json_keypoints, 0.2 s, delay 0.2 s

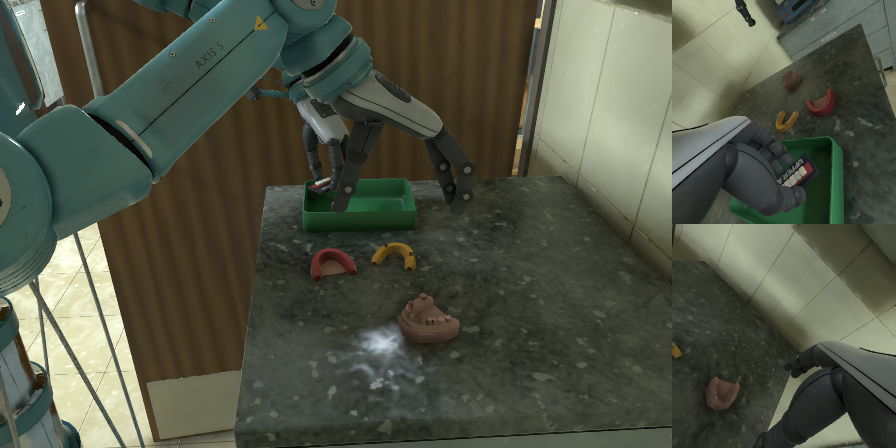R 559 -96 209, 0 0 -100, 100 0 0, 96, tips 15 -12 123, 21 106 124, 4 106 125. L 498 266 71, 0 0 -100, -64 77 0, 29, tips 15 -25 124, 21 -69 126, 4 -69 125. Camera 473 -595 461, 4 87 -49, 100 -5 -1
{"right": {"points": [558.9, -96.1, 328.8, 500.9, -96.2, 208.8, 616.9, -96.1, 208.8], "thumb": [15.0, -12.0, 123.1], "index": [21.2, 105.6, 124.3], "middle": [4.0, 106.3, 125.3]}, "left": {"points": [497.6, 266.4, 191.1, 482.5, 284.7, 71.0, 513.4, 247.2, 71.3], "thumb": [15.3, -25.3, 124.5], "index": [21.5, -68.8, 125.7], "middle": [4.0, -69.0, 125.3]}}

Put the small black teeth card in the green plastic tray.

{"right": {"points": [558.9, -96.3, 328.7, 500.9, -96.4, 208.7, 616.9, -96.3, 208.7]}, "left": {"points": [501.9, 280.3, 190.1, 491.4, 294.3, 70.2, 512.5, 267.4, 70.1], "thumb": [17.0, -44.3, 119.3], "index": [20.8, -54.7, 122.1], "middle": [4.2, -63.1, 123.2]}}
